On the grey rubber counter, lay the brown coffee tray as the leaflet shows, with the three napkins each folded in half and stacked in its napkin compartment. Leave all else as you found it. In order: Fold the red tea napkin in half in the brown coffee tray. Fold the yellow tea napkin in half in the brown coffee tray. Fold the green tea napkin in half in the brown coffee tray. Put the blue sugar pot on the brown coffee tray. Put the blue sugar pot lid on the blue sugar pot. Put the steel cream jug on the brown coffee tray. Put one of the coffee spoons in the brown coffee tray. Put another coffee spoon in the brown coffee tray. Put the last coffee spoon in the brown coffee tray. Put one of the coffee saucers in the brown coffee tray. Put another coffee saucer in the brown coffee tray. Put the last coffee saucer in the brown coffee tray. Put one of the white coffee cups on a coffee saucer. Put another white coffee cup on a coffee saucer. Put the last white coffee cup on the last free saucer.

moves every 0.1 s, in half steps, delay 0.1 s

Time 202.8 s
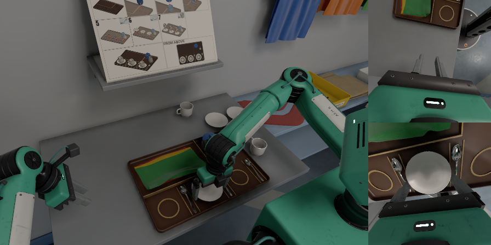C541 R537685373500600500588500547109e604608433 L443656345542588523547501412030e447631246

R502510500500500500500
R504508499
R502506500
hold
hold
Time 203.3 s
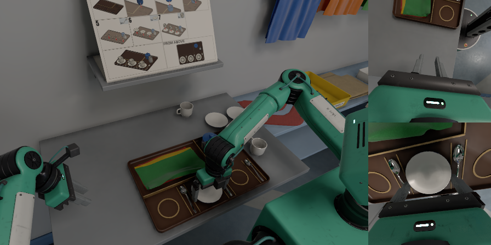C541 R537688373500600500588500547109e603610433 L443656345542588523547501412030e447631246

hold
R502498500500500500494
hold
R504498499500500500494
hold
hold
R502498500
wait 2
R502498500500500502510
hold
R502498500500500500500
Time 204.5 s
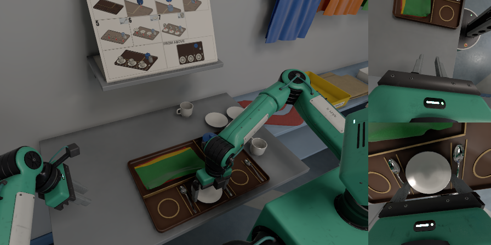C541 R537688373500600500588500547110e603610433 L443656345542588523547501412030e447631246

hold
hold
hold
R505498495
R508496490
R508490490
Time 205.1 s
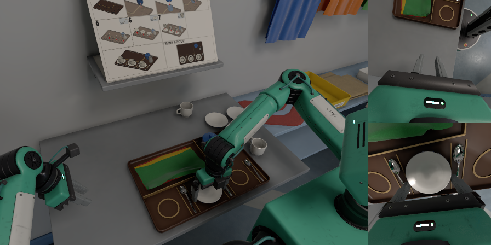C541 R537688373500600500588500547110e603610433 L443656345542588523547501412030e447631246

R505484493e499484494
R503474495e501484496
R503470497e503484497
R504476499
hold
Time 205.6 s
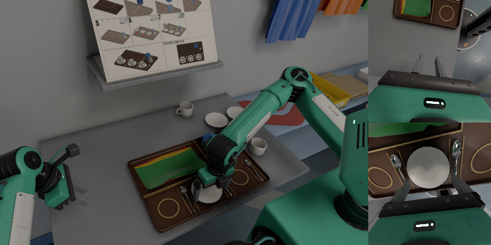C541 R537683372500600500588500547110e604606432 L443656345542588523547501412030e447631246

hold
hold
hold
R500482508
R499464521
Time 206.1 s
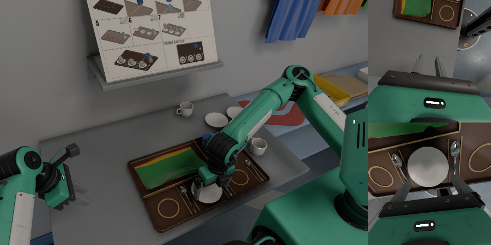C541 R538682372500600500588500547110e604605432 L443656345542588523547501412030e447631246

R498450537
R499446549
R503454561502500502500
R509468566504500501500
R517476574505500503500
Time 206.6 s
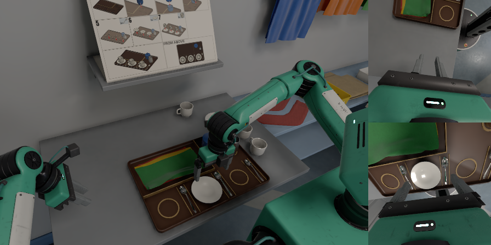C541 R537670384499600501588500547110e612602435 L443656345542588523547501412030e447631246

R525478583505500503500
R534482589507500503500
R537486590507500503500e569496515
R537490590507500503500
R535492591507500503500
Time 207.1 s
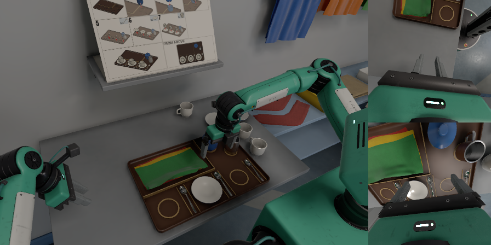C541 R544666406497600505588500547110e628601440 L443656345542588523547501412030e447631246

R533496593507500503500
R529498594505502503500
R530500596505500503500
R530500598507500503500e542510505
R528502596e538508504
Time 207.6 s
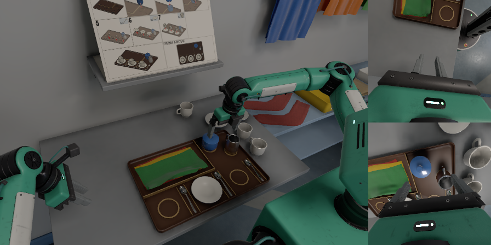C541 R551665431494599509588500547110e644604443 L443656345542588523547501412030e447632246

R525502595505500503500
R524504589507500503500
R521506585
R515506575504500501500
R509510568505500503500
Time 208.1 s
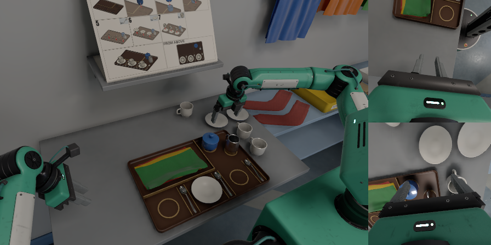C541 R557667455493599513588500547110e653608444 L443656345542588523547501412030e447631246

R505526558
R504544552
R500552539
R498552527
R497548515
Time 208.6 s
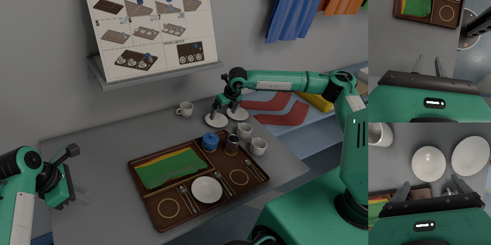C541 R557676469492599515588500547110e653614445 L443656345542588523547501412030e447631246

R500542508e486514503
R501532504e490510502
R500520502
R502510500
hold
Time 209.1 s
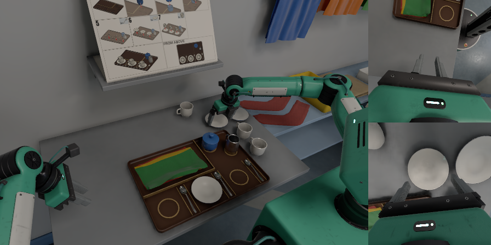C541 R556686471492599515588500547110e651618446 L443656345542588523547501412030e447631246

hold
R502502500
R502508500
R502514500
R500514500
R500510502
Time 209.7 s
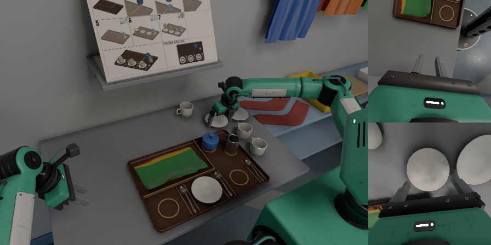C541 R556688471492599515588500547110e651619446 L443656345542588523547501412030e447631246

R498504502
R499502504
R497500507
R498500509
R499498506
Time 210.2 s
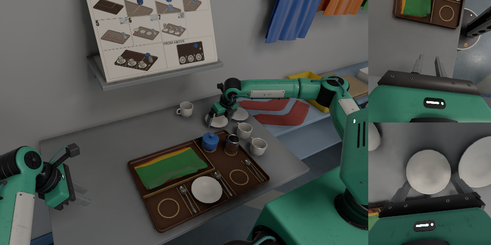C541 R555689472492599515588500547110e650620446 L443656345542588523547501412030e447631246

hold
hold
hold
R502498500500500500495
hold
hold
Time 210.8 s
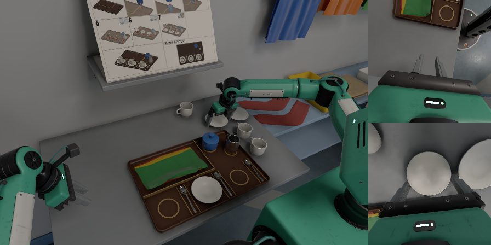C541 R555689473492599515588500547110e649620446 L443656345542588523547501412030e447631246

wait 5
R502492498
R500486498
R499478494
R493476489
R480476482
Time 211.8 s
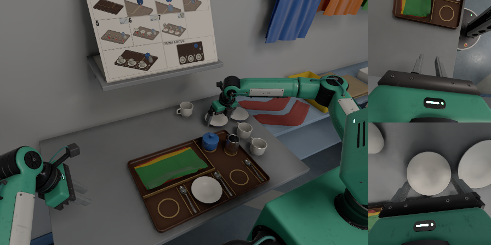C541 R555687473492599515588500547109e649619446 L443656345542588523547501412030e447631246

R465480473
R449482464
R437484457
R435486455
R437490457
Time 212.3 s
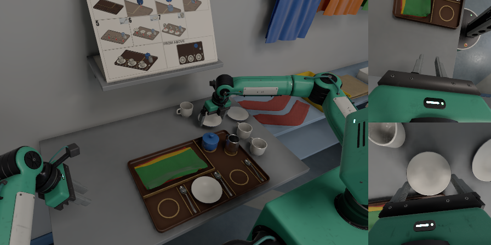C541 R544683465492599515588500547109e640617445 L443656345542588523547501412030e447631246

R438492461e436492488
R438492461
R436492461
R438494461
R439492458
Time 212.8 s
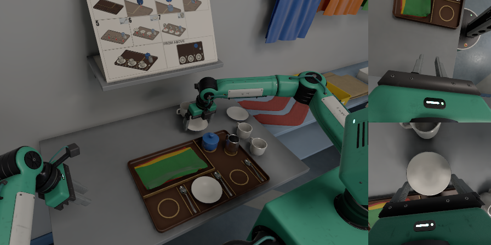C541 R526681455492599515588500547109e623616442 L443656345542588523547501412030e447631246

R441490456
R440490452
R442490450
R449490446
R459490444
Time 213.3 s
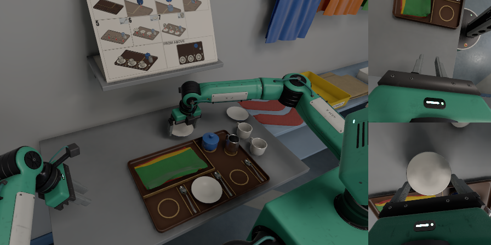C541 R510679443492599515588500547109e607616436 L443656345542588523547501412030e447631246

R472490441500496502500
R484492436500492502500
R493494430500490502500
R498494425500488500500
R501494422500488500500
